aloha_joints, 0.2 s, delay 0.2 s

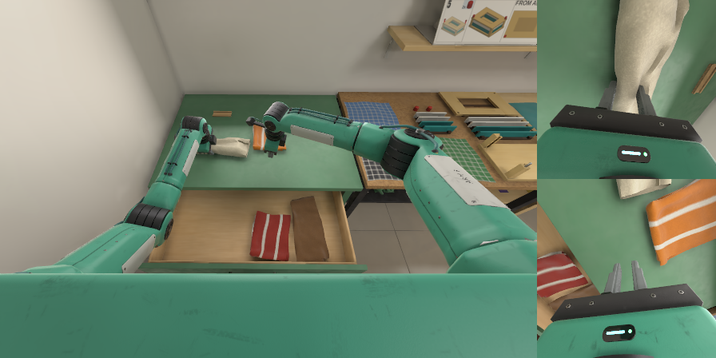R joints 70 13 -88 70 65 -72 -19, 695 -12 878, 19 6 -98, 96 -20 17, 20. L joints 39 10 -16 59 16 -73 95, 782 262 809, 37 -3 -93, 93 -6 37, 37. Torso joints 724. Base. Head 0 55. Camera 129 1 1504, 57 0 -82, 0 -100 0
[0.681, 0.176, -0.282, 1.032, 0.284, -1.281, 1.658, 0.34, 1.219, 0.234, -1.533, 1.221, 1.130, -1.258, -0.339, 0.18, 0.724, 0.000, 0.000, 0.000, 0.000, 0.961]

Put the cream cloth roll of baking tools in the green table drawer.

[0.684, 0.176, -0.286, 1.038, 0.276, -1.291, 1.663, 0.28, 1.219, 0.234, -1.533, 1.222, 1.130, -1.258, -0.338, 0.18, 0.724, 0.000, 0.000, 0.000, 0.000, 0.961]
